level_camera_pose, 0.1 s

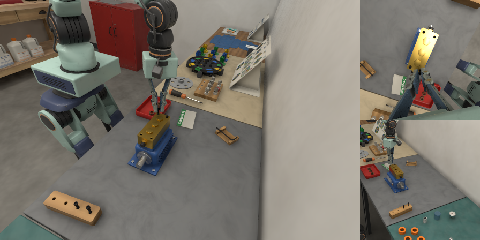R -38 369 504, 0 100 0, -97 0 -26, 8. Base. Camera 541, 7 64 76, 99 -10 0
R490592376500600500403500474008 B500500500

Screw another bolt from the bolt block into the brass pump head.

R490593376500600500403500474006
